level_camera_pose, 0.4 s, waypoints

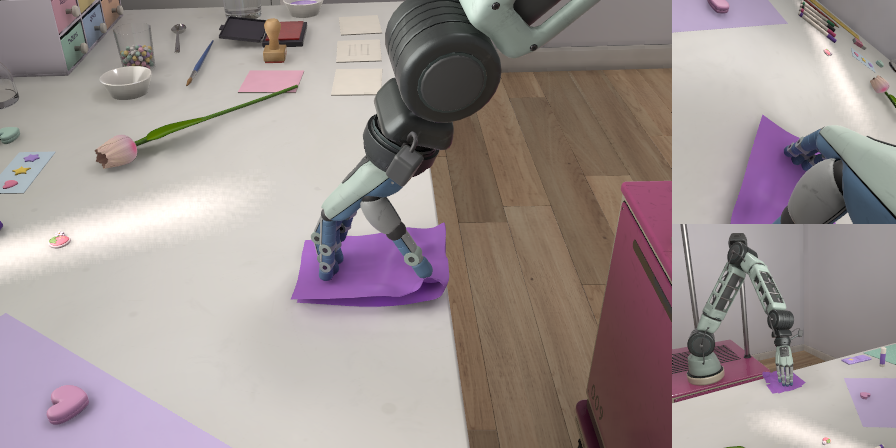R 18 416 576, 23 97 -12, -88 26 40, 81, tips 13 -11 103, 17 89 104, 3 89 106, -10 90 102, -24 88 86. Camera 1182, -2 54 84, 100 4 0
R504604394523597488412526540081t500500500i500500500m500500500r500500500l500500500

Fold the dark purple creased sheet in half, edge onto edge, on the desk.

R506605394523596488412526538081m500501500r500499499l501499500
